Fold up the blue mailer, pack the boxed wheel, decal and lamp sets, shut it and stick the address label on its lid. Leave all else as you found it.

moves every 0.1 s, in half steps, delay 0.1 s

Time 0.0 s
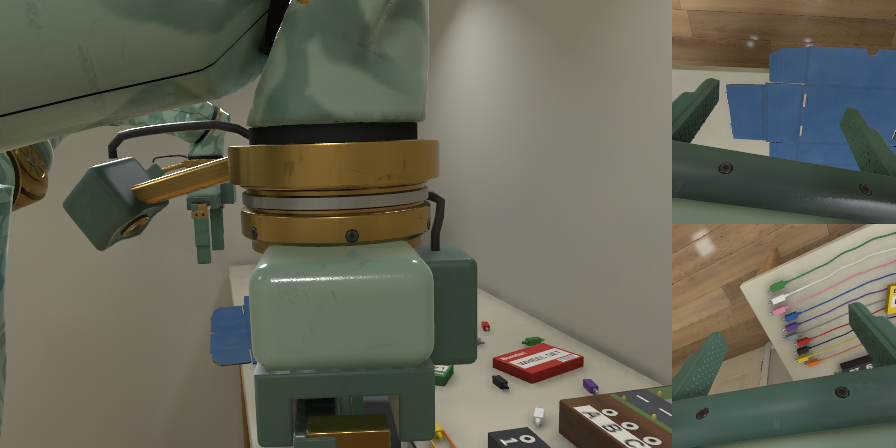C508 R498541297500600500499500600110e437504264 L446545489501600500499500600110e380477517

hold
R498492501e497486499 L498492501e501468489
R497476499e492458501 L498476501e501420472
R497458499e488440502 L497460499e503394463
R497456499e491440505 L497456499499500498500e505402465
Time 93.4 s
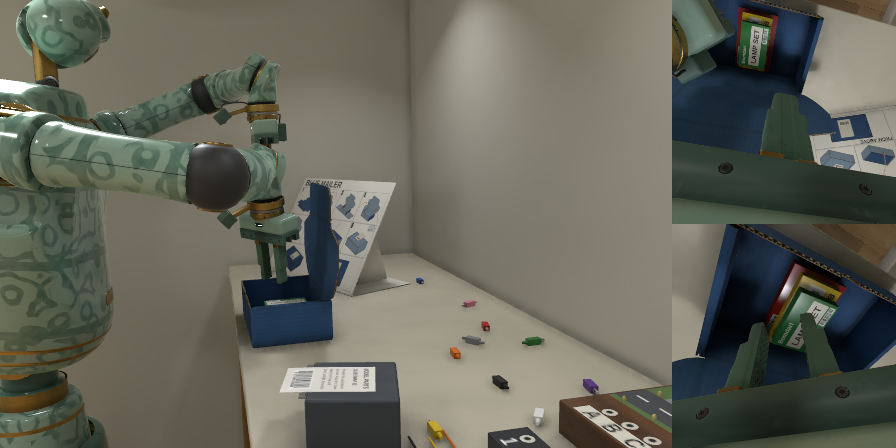C508 R468564522504598518417493556030e458510440 L465518548503600501479499598000e423467608

R494498449516422491485 L575480511
R494498449518422490500 L576488521
R495498451516426491500 L572490521
R494498470508454493500 L544494513
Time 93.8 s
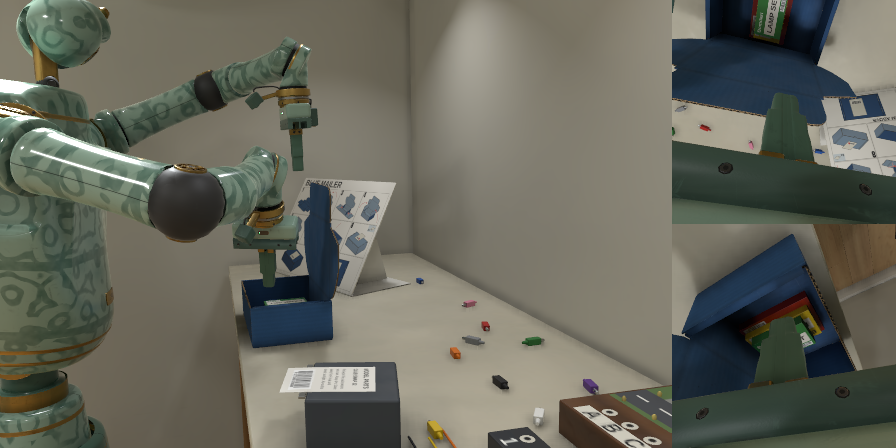C508 R467564510496595531400497499000e452517424 L482513548503600501478500598000e428467598

R497498491503484497500 L515498508
hold
hold
L500502500
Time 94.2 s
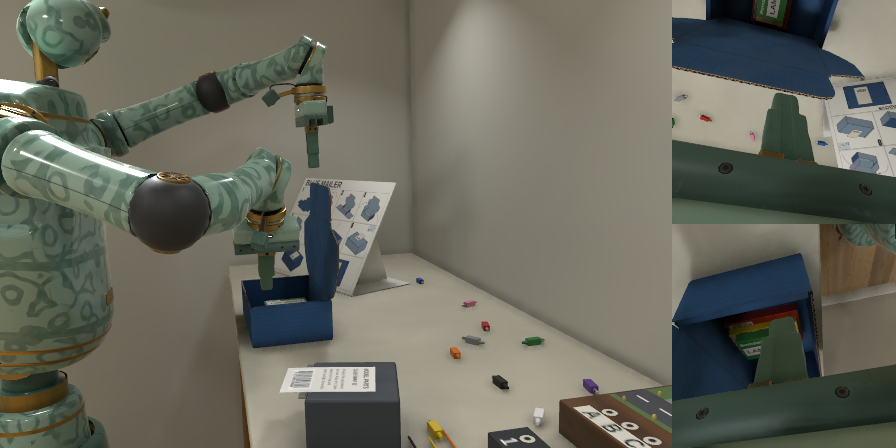C508 R466563507493594534402500478000e449518419 L488512550503600501478500598000e430468594

hold
R498514501 L501508502500498500500
R498540501 L501520502
R498550501498498501500 L503532503
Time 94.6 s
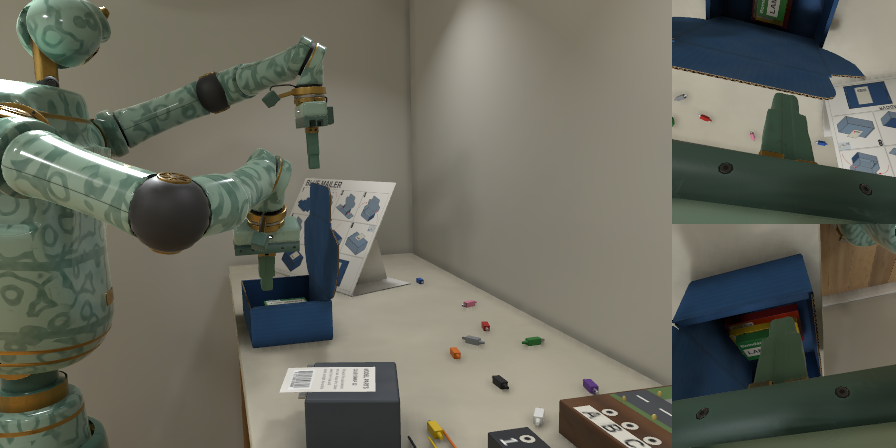C508 R466565507493594534402500479000e449519419 L488513550503600501478500597000e430468595

R498544501 L505534503
R498528501e491524503 L501530502
R499516498e494516500 L496522499
L486516496501500497500
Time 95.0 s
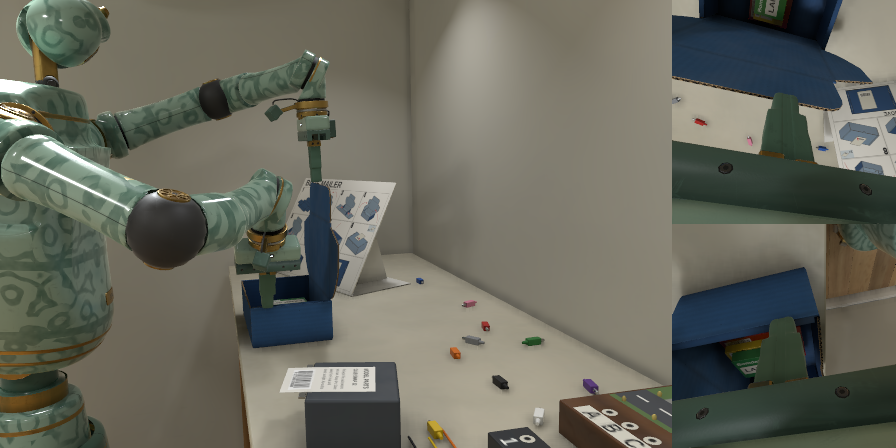C508 R466572507492594533403500478000e448524420 L488519550503600501477500597000e431472596

L472518492502500493500
L463522491503500489500
L461528490503500489500
L461532490503500491500e490510528
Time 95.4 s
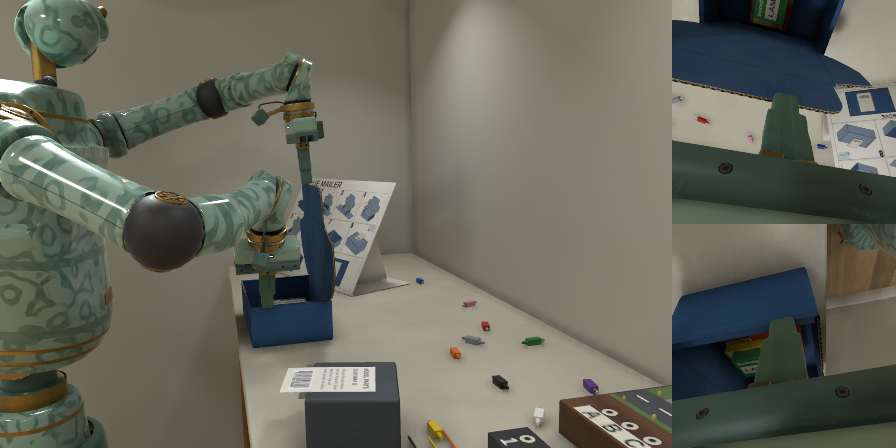C508 R466572507493594534403500478000e448524420 L483520549510599502477501597000e428471601

L463538491505500490500
L468542492504502488500
L472544492504502486500
L475542494502500487500
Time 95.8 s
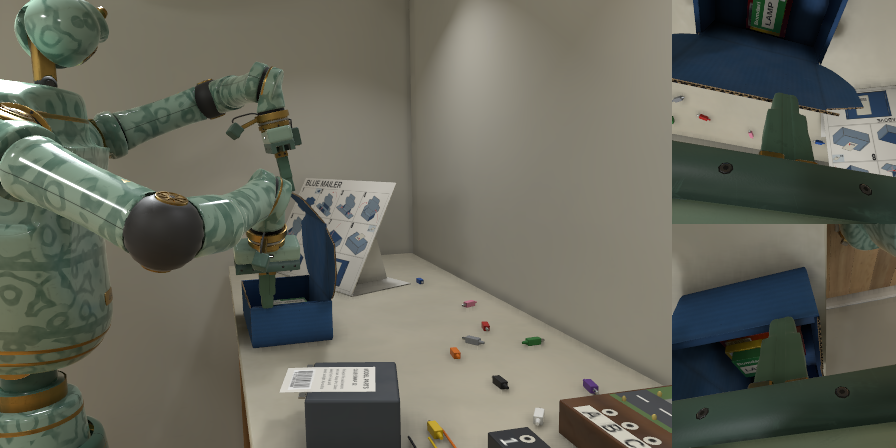C508 R466572507493594534403500478000e448525420 L474524547520598505477500597000e426471607

L479542494503500489500
L484544495502500493500
L491548497501500497500
L496550499
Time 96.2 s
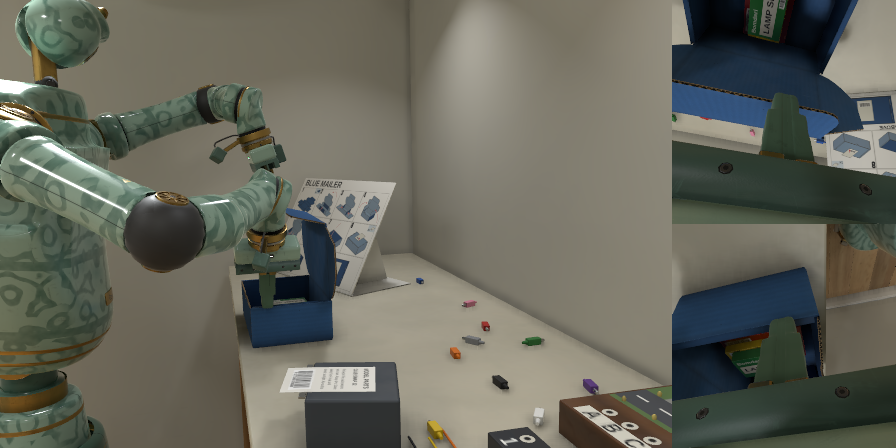C508 R466572507492594534403500478000e448524420 L469533546529595506478500597000e426474609

L500548500499500504500
L507548502498500507500
L516546503499500509500
L496534506497502511500
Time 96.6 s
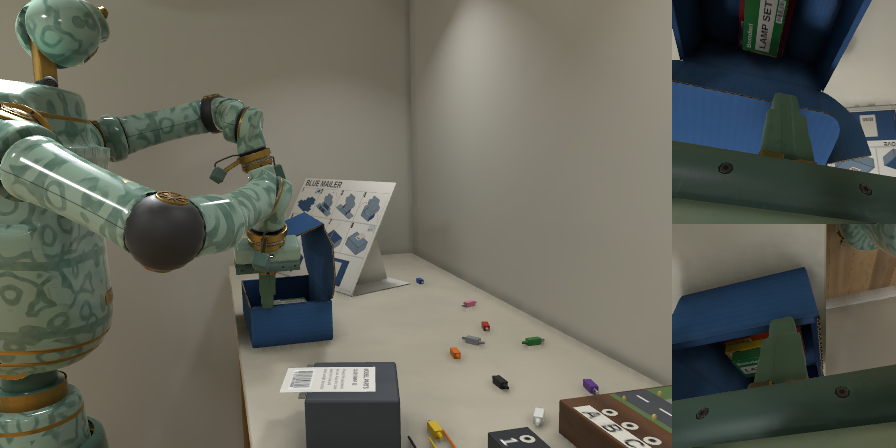C508 R466572507492594534403500478000e448524420 L469543546527596506478500597000e427480609

L455512504497506516500
R499508498 L441500519500526519500
R499492498 L458496545502560518500
R505472496 L475498565504582518500e461536561
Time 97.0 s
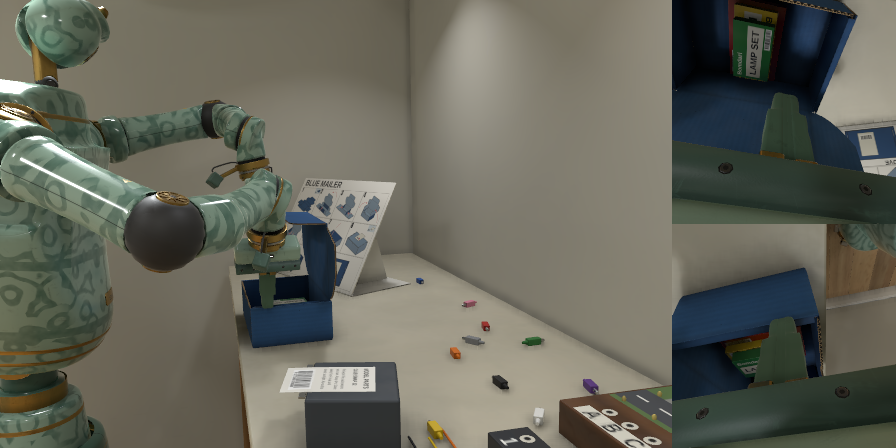C508 R466572507492594533403500478000e448524420 L462547548517599503487499599000e426483613

R516452491 L480498574504588518500e458538558
R533446479500498500500 L486498572503586516500e462534546
R553448468500496500500 L497498573499586511500
R565452462500494500500 L515502571490584501500
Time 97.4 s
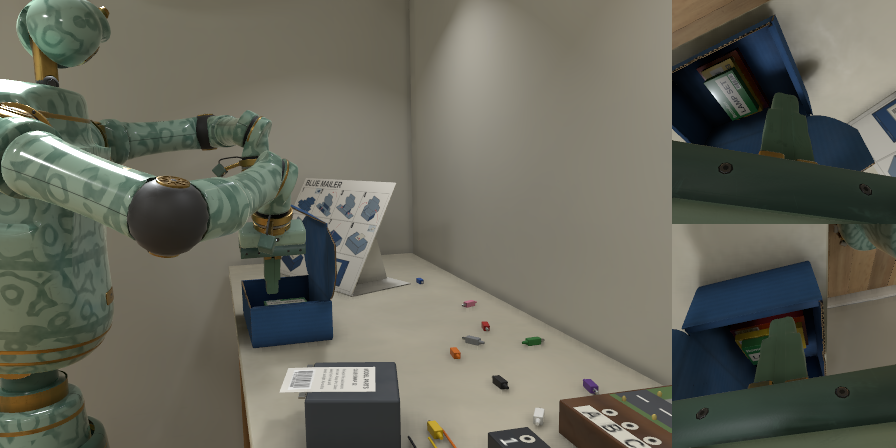C508 R470564504492594533403500477000e449519419 L458547563505600498548499588000e417491625

R568452459500494500500 L531504570477580489500
R567452459500494500500 L542506570467578482500
R567450461500494500500 L546506569464578480500
R551462470 L536504553473560482500
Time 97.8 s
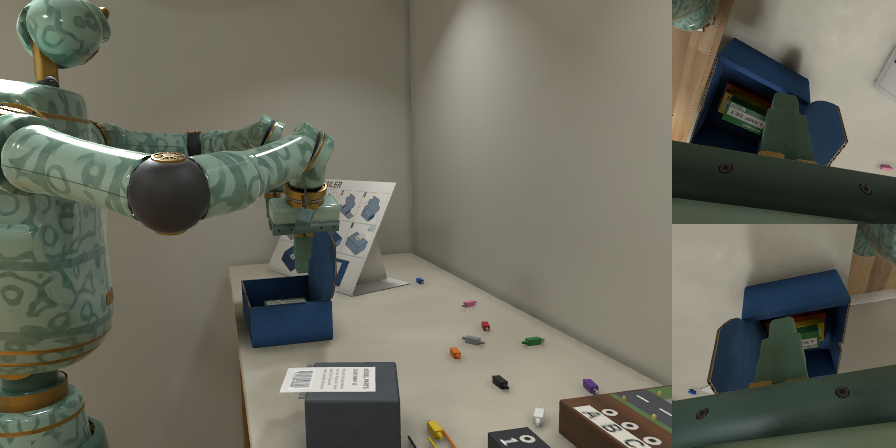C508 R485553495490594533404500473000e450512418 L465547579505598479590504542000e406502635

R525482486 L518502523488528489500
hold
hold
L497498499500500500500
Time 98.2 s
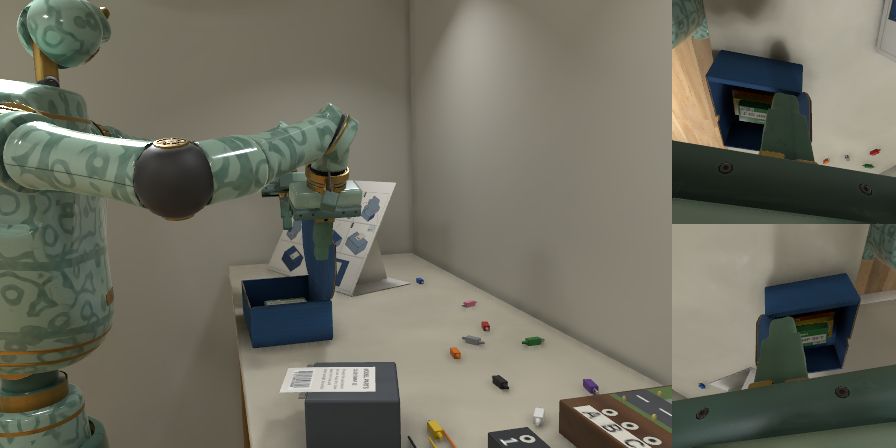C508 R491548491490594533404500471000e451509419 L470548586505594466599500516000e403506637

hold
L500500500
hold
hold
R498500501
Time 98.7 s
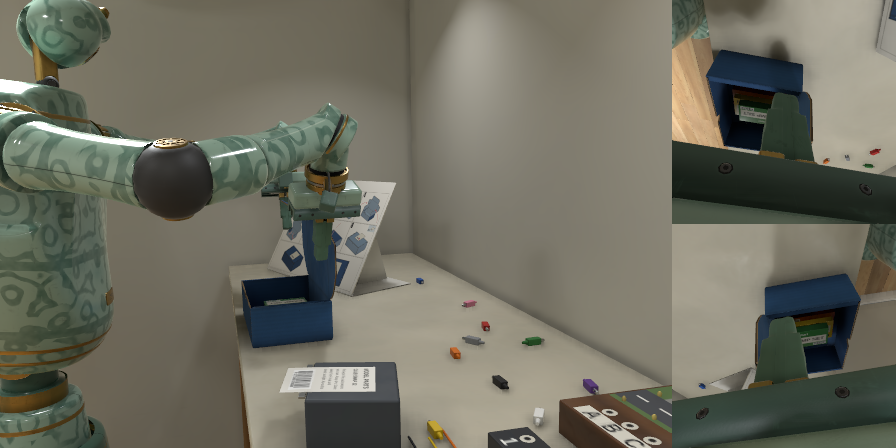C508 R491548491490594533404500471000e451509419 L470548586505594466599500516000e403506637

hold
R497500499
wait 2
R517500507499486498500 L515498501500514500500
R534500514499472498500 L532500502500530500500
R542500518500468500500 L542502501500534500500
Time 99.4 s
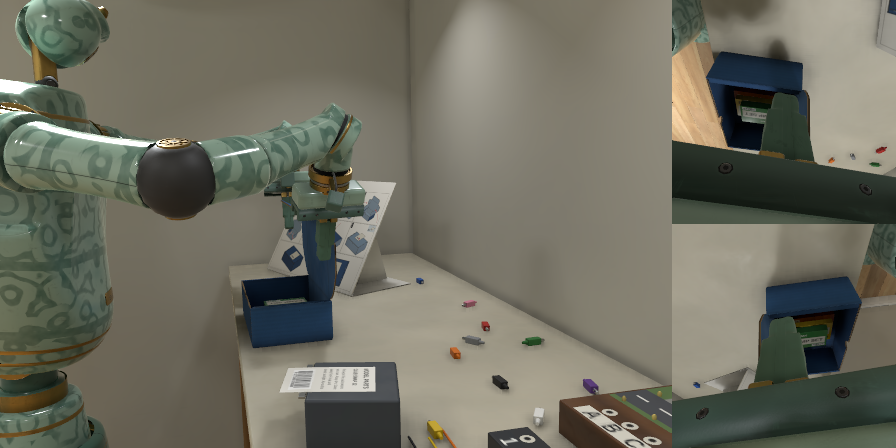C508 R494548492488594532406500465000e452509420 L472548586503594466600500509000e404506636

R540500519500470500500 L540500500500530500500
R525500519499482498500 L527498493501518497500
R509500520 L517498486501506497500
R495498518499498498500 L505498482
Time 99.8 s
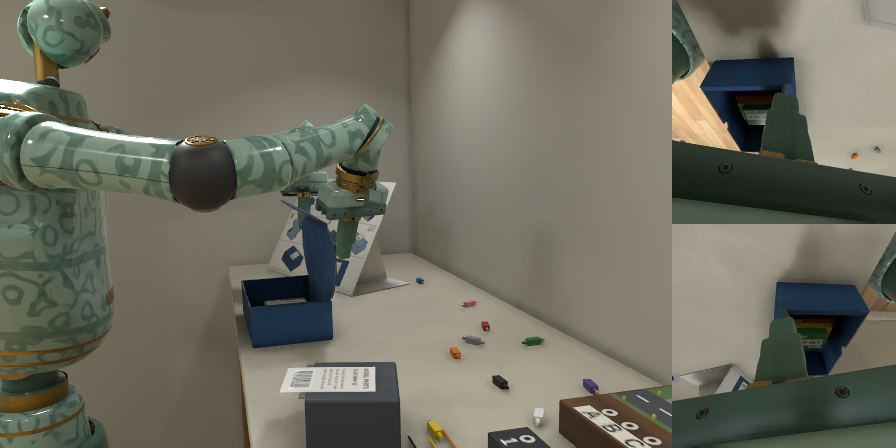C508 R501548496482594529414500449000e457508432 L480548585497594466600500490000e413507628

R486498515 L494498481
R475498508497500497500 L482500483504498501500
R466498505494502496500 L473500482508498499500
R460498507492504496500 L470500478508498499500
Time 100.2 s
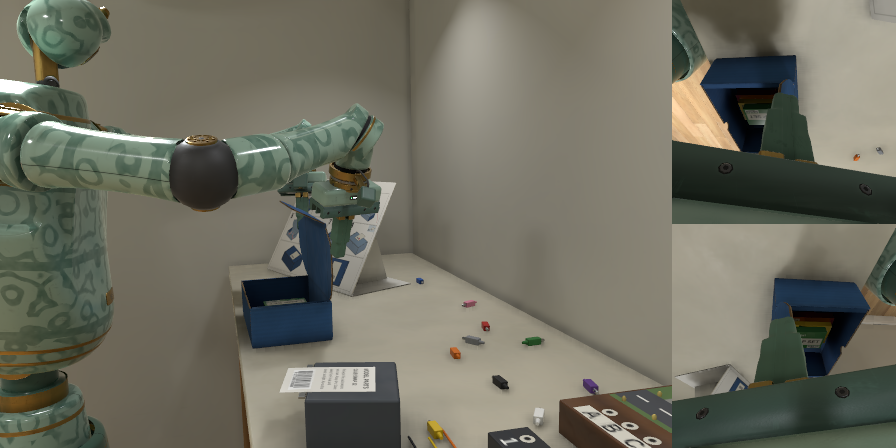C508 R498548498484595526414500448000e457508433 L478548582497595469600500491000e414506628

R461498509494506496500 L468500475506494500500
R462498512495510497500 L472500473506490498500
R465498514495514497500 L474502473506488500500
R465498516495514497500 L477502470506486500500
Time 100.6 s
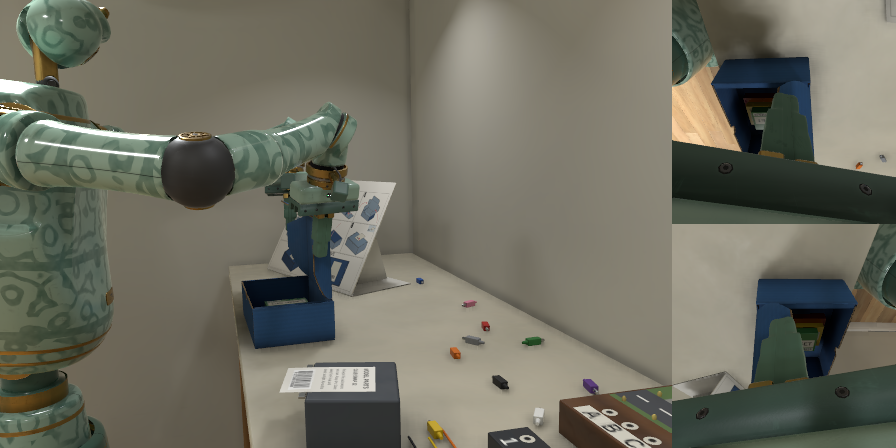C508 R490548499489597521411500454000e456507429 L472548577499597475600500496000e412505630

R468500517493514498500 L481500468506486500500
R471502520493514498500 L486500469509486501500
R471502522493512498500 L487500468509486501500
R474502523492514496500 L491502465509484501500
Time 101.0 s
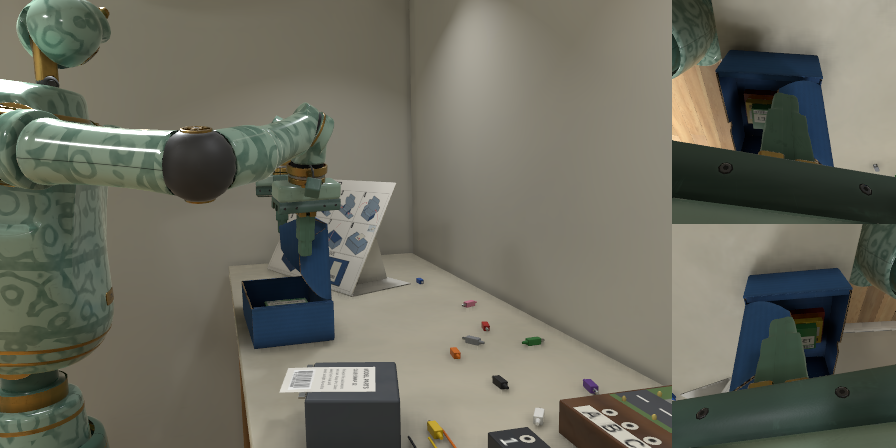C508 R483548504493598517407500463000e456505429 L468548571501598482600500507000e413503629

R479502526491516499500 L493500466507484502500
R486502528491516505500 L500502468504484507500
R492508528492516509500 L506508475504484511500
R493522517495510510500 L503524482499490511500
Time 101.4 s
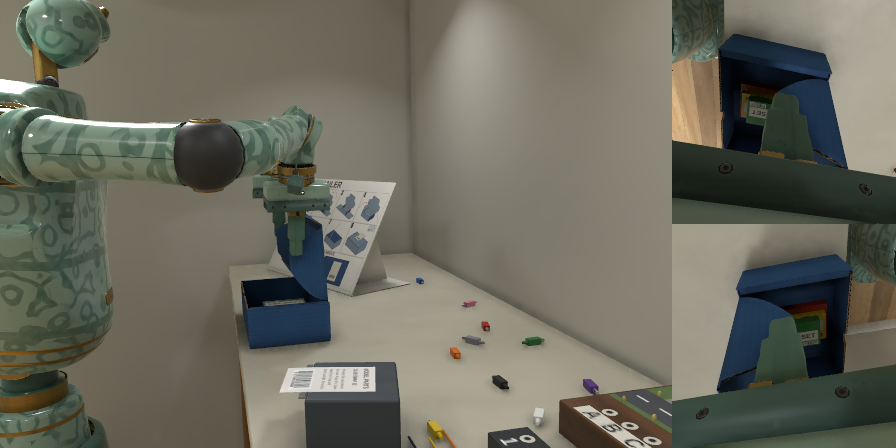C508 R480549509494599511403497475000e458502435 L467549564499599487598503519000e417501625

R491540503 L493540492498498507500
R482544497 L484542495
R477542495501500497500 L477540495499500498500
R472536492503500491500 L470536493503500491500
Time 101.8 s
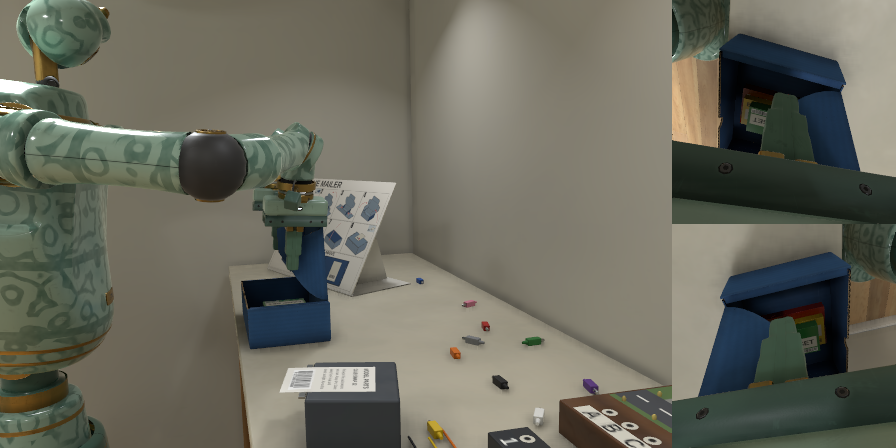C508 R477557510491599510403493478000e458506437 L466557562496599486597507521000e419504623

R467538490503500484500 L464540493506500485500
R469544489503500484500 L467544494505500484500
R472546490503500489500 L468548494504500488500
R474546492501500491500 L471548495504500492500
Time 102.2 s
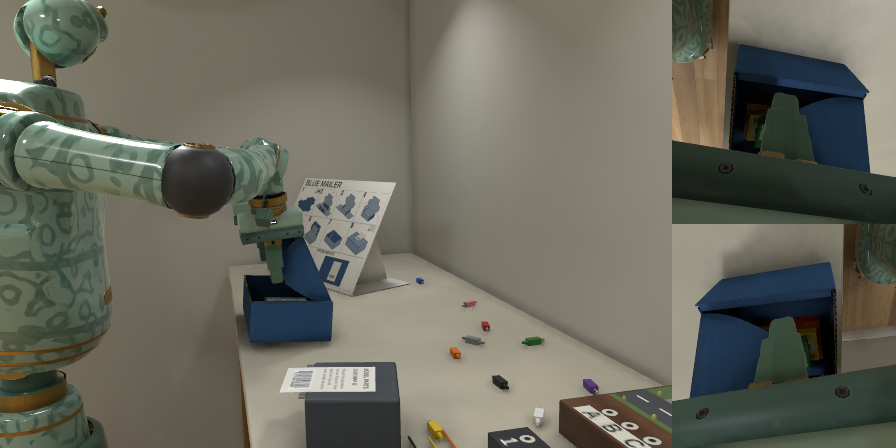C508 R470563509506599513403509477000e456510431 L458563561512599490597491522000e414508627

R477540493502500493500 L473542496503500495500
R482534489499500503500 L478534503503500501500
R492520484496502508500 L487522511502500508500
R500510487496502506500 L495510510501500508500
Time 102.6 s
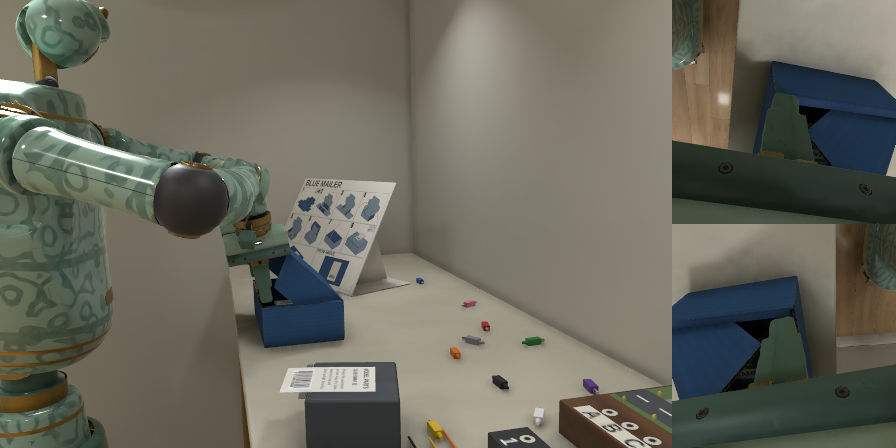C508 R466570507510599514403513477000e454516428 L453570560516598492597487521000e411514629

L497504505
hold
hold
R503492489
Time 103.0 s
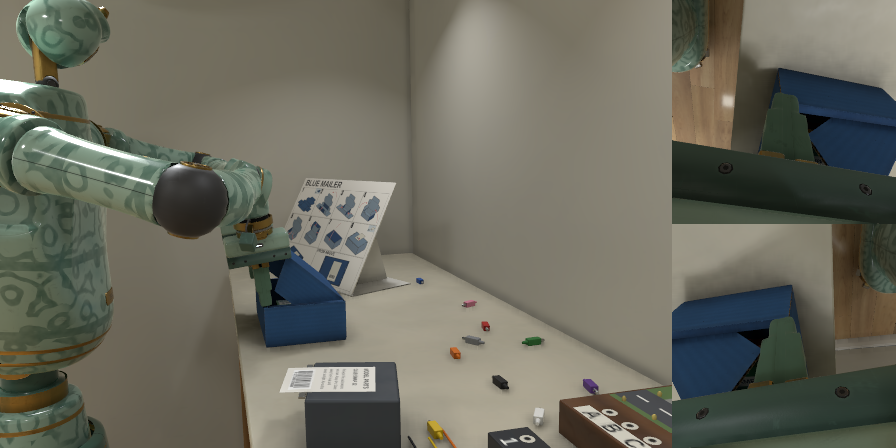C508 R466571506509599512403511478000e454516427 L453571561513599492597489521000e411514629

R509486482
R526490489501502502500
R542500499499504504500
R532512506497504505500
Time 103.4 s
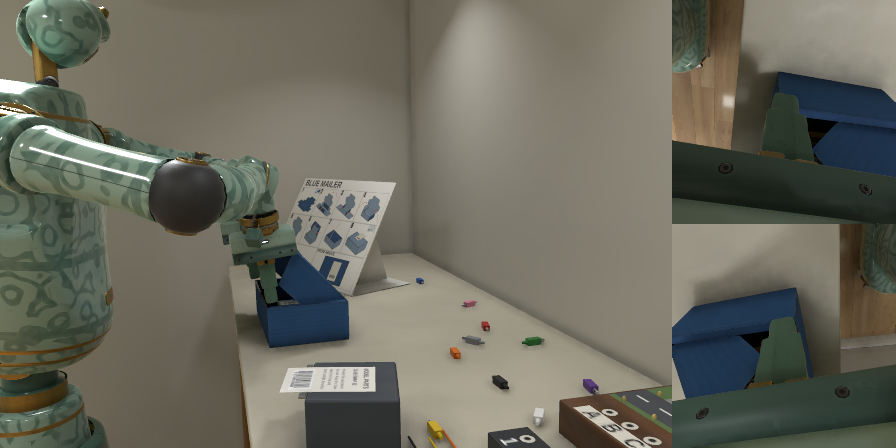C508 R470569503508599512403510479000e453514425 L453571561513599492597489522000e410514629

R512522511496502506500
R501528508496500506500
R497528503 L500494500
R498520501 L498474507
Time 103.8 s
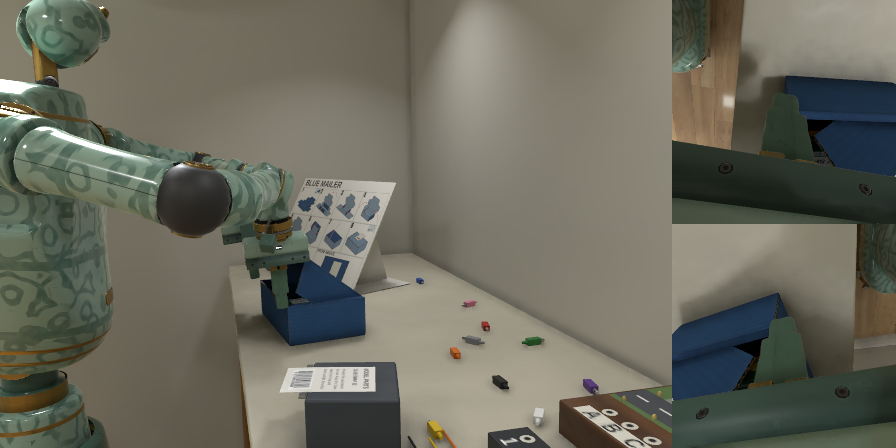C508 R473573505505599510402507480000e454516429 L453571561513599492597489522000e411514629

L498450513
L499434511
L500426506
L501422504
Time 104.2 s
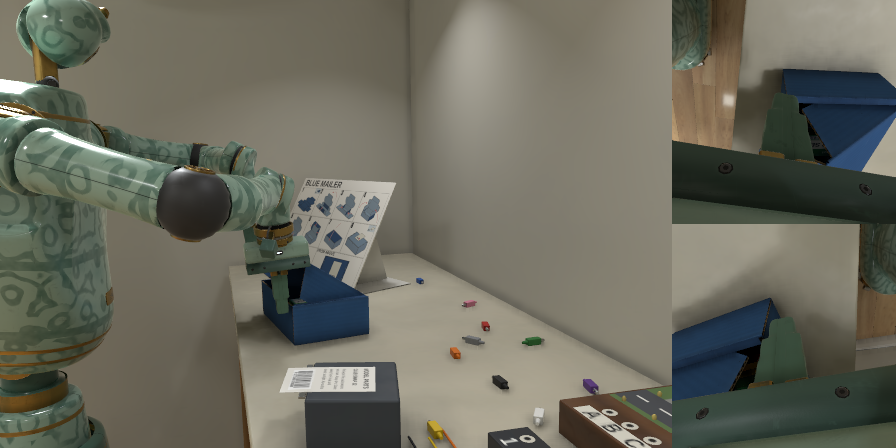C508 R473575505505599510402507480000e454517429 L453560564513599492597489522000e410508631

L507426502501500502540
L530450490501500508500
R498500501 L551478475499502511540
L543494452501502504515
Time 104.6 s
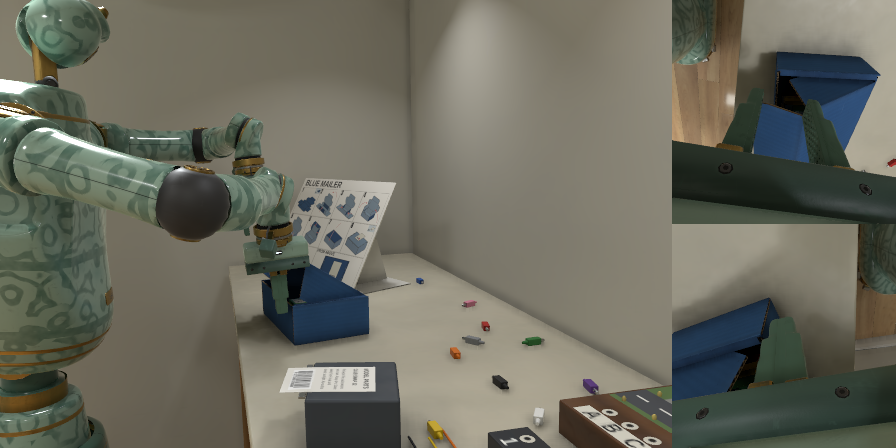C508 R473575505505599510402506480000e454517429 L457547562509599492597493521047e413498630

L522500434504500492517
L513502424504500486500
L513502424503500484511
L515504424504500486500
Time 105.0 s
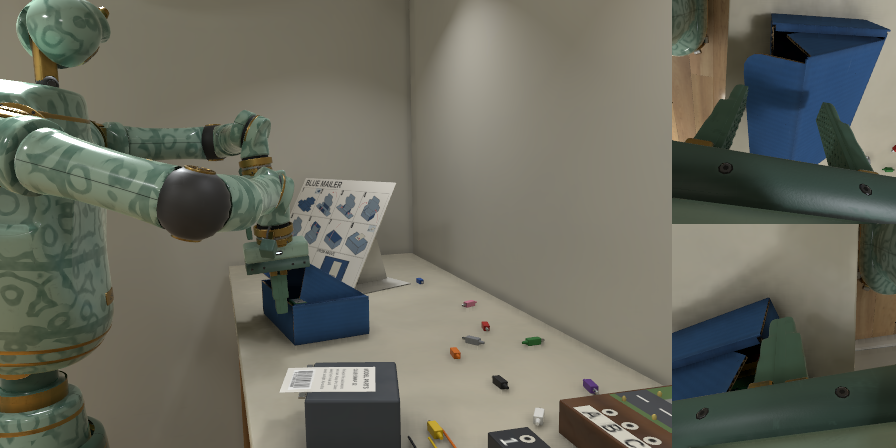C508 R473575505504599510402506480000e454517430 L463547548514599494597487520074e423497618

L512502429504500486500
L507500458
L500500487
hold
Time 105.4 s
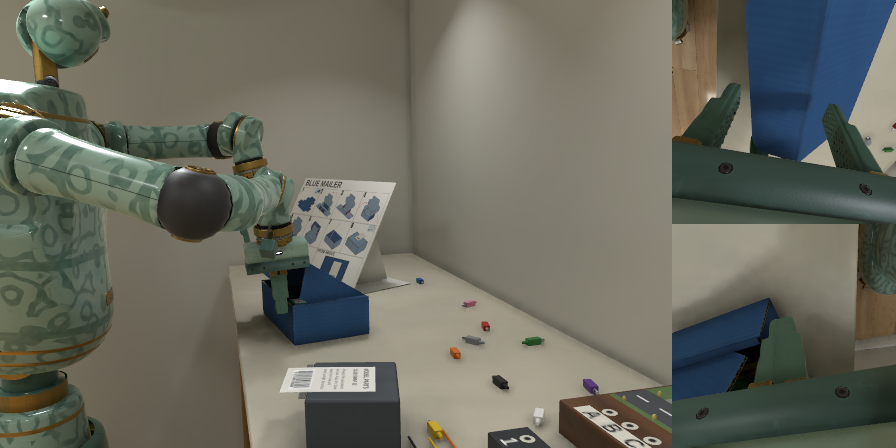C508 R473575505504599510402506480000e454517430 L465547536521598496596480520075e430495607

hold
L511512501497492505500
L523524501496482512500
L528528501496480514500
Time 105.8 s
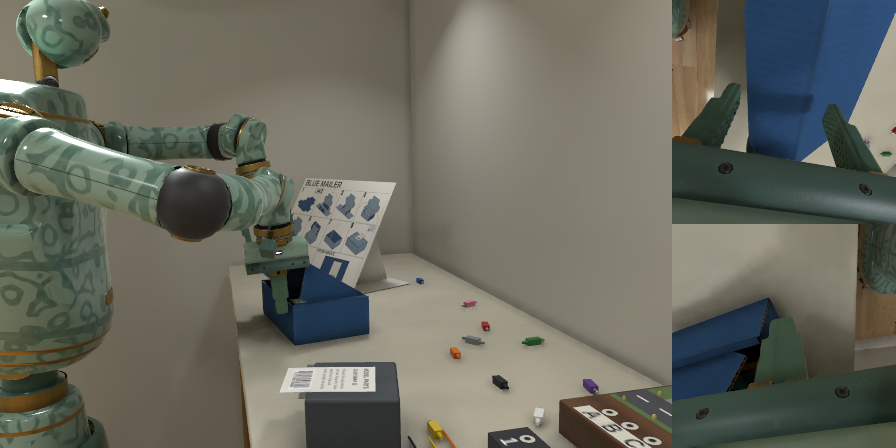C508 R473575505504599510402506480000e454517430 L466549536519598496595483525075e431496607

L526526502496482514500
L518522503494488515500
L509518501494494513500
L507516502494498513500
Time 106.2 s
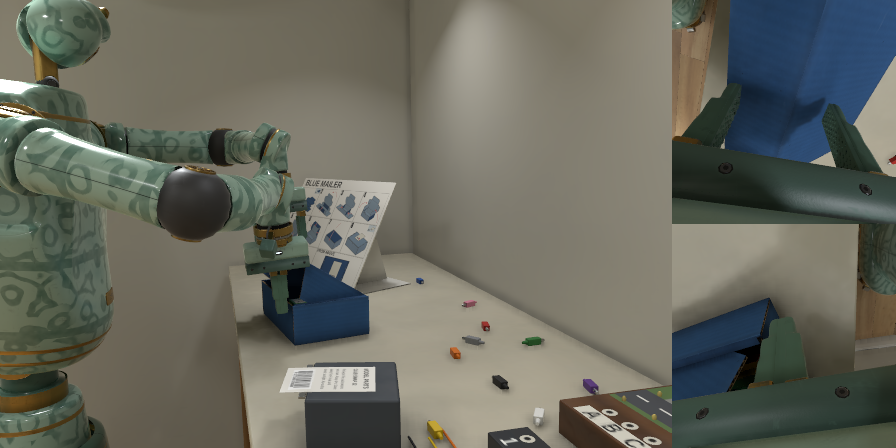C508 R473575505505599510402507480000e454517430 L471555536508600494593495536075e432500603

R497498499 L505516503494500513500
R497490497 L503510501
R498478492
R505466482
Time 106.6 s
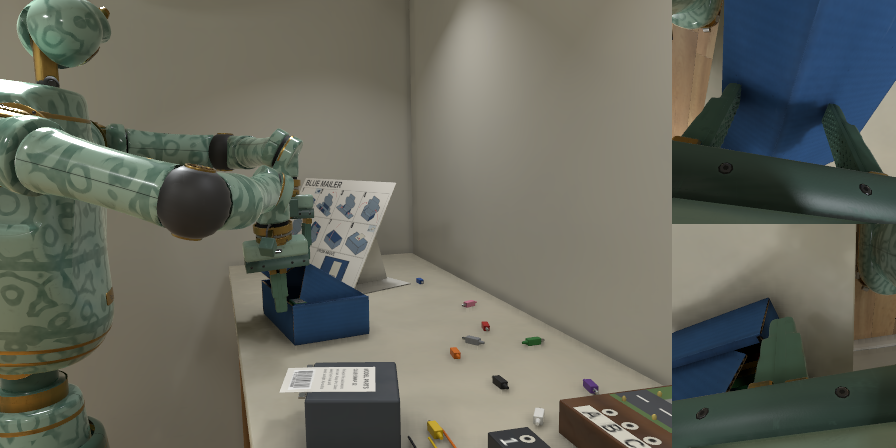C508 R472574505504599510402506480000e454516429 L472557537501600491593503536075e432503603

R515462474503498501526
R537474486511490509500
R559488502518480515538
R566498514518478515500
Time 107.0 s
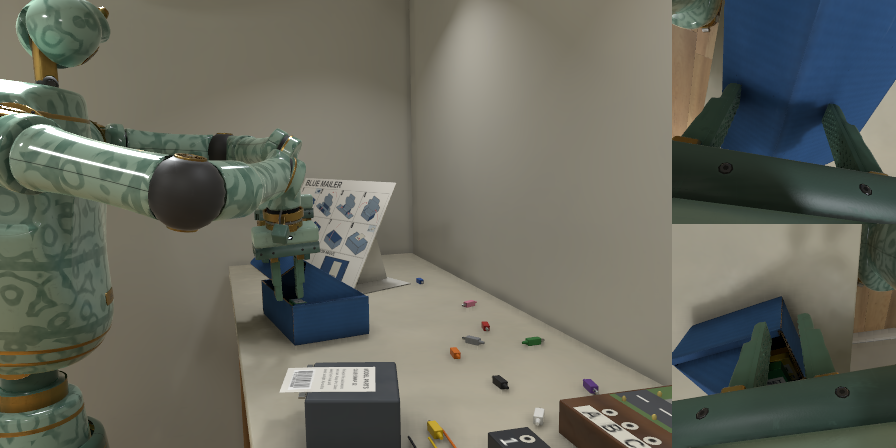C508 R478567501499599516403503475041e453513425 L472557537501600491593502536075e432503603

R564502523516484510530 L501500502
R561506533510492505500
R552510538503498501507
R533516537
